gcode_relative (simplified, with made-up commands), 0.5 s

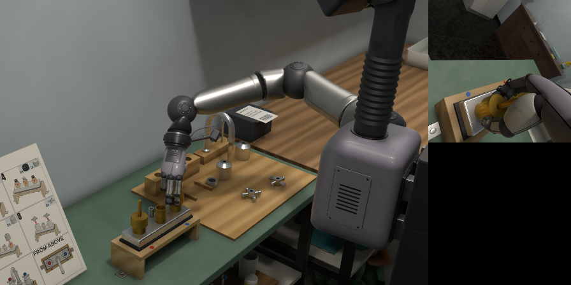R 467 -7 123, 1 -2 -100, -35 94 -2, 31, tips 12 18 104, 20 62 106, 5 61 105, -8 34 52. Base. Camera -210 1127 928, 41 -79 -45, -87 -49 7

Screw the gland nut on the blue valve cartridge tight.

G91 G1 X0.0 Y0.0 Z0.4 A0.2 B-0.4 C-37.7 S15.8
M100 (index) 0.2 0.1 -1.0
M100 (ring) 0.0 0.1 -3.2
